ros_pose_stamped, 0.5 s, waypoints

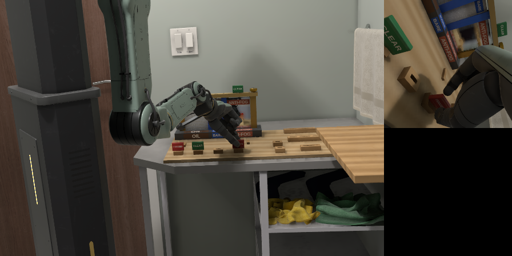R 529 208 58, 51 -29 -81, 67 73 15, 13, tips 20 33 149, 21 78 150, 8 53 90, -13 48 80. Base. Camera -390 -937 444, 53 82 -23, 83 -56 -7
pose: {position: {x: 0.5295, y: 0.2081, z: 0.0577}, orientation: {x: 0.367, y: 0.878, z: -0.040, w: 0.306}}
gripper: {position: 0.0135}
thumb: {thumb_x: 0.0197, thumb_y: 0.0327, thumb_z: 0.1486}
index: {index_x: 0.0209, index_y: 0.0780, index_z: 0.1504}
middle: {middle_x: 0.0081, middle_y: 0.0526, middle_z: 0.0896}
ring: {ring_x: -0.0134, ring_y: 0.0482, ring_z: 0.0797}
base: {forward: 0.0000, left: 0.0000, turn_left: 0.000}

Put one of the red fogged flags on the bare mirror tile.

pose: {position: {x: 0.5328, y: 0.2068, z: 0.0493}, orientation: {x: 0.367, y: 0.878, z: -0.039, w: 0.306}}
gripper: {position: 0.0015}
thumb: {thumb_x: 0.0193, thumb_y: 0.0399, thumb_z: 0.1486}
index: {index_x: 0.0218, index_y: 0.0665, index_z: 0.1505}
middle: {middle_x: 0.0080, middle_y: 0.0523, middle_z: 0.0892}
ring: {ring_x: -0.0134, ring_y: 0.0481, ring_z: 0.0797}
base: {forward: -0.0001, left: 0.0000, turn_left: 0.001}
